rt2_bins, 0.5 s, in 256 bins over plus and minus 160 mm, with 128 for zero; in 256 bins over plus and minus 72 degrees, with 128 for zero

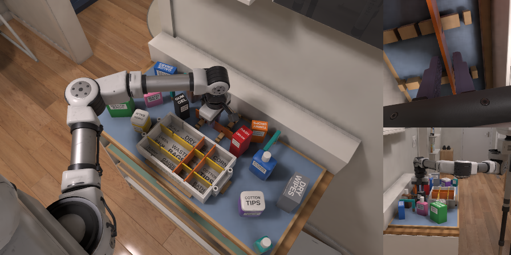R 756 35 59, 0 0 -100, -100 0 0, 18. Base. Camera 319 -255 908, 38 34 -86, 64 -77 -3

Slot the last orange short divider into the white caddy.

0 129 128 143 128 128 128 255 128 128 128
